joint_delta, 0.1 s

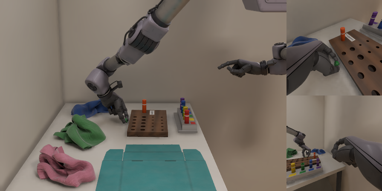R joints 22 -7 67 72 -72 -51, 532 39 175, -15 77 -63, 64 56 53, 0, tips 32 78 94, 26 110 122, 5 40 64, -11 38 59, -27 36 54. L joints 26 34 31 76 -60 -53, 447 496 15, -15 -37 -92, -98 17 9, 6, tips 15 -31 124, 22 -62 126, 5 -43 74, -11 -40 66, -27 -38 59. Torso joints 708. Base. Camera -1130 428 533, 97 -1 -25, -1 -100 0

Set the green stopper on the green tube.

Rt500500500i500500500m500500500r500500500l500500500 L499500502500500502495t500497500i500504500m500500500r500500500l500500500
